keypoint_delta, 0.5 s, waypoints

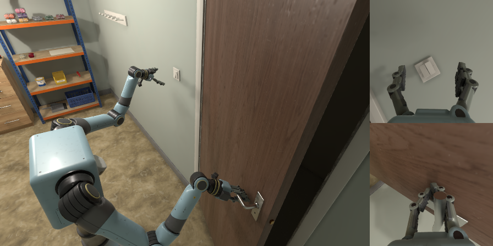R 252 772 523, 89 46 -3, 45 -85 29, 0. L -184 555 1362, 58 43 69, -47 -51 72, 104. Camera 1747, -1 58 82, 100 2 0

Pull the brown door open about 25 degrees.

R444483496501500501501499494 L499501500501499500501499500
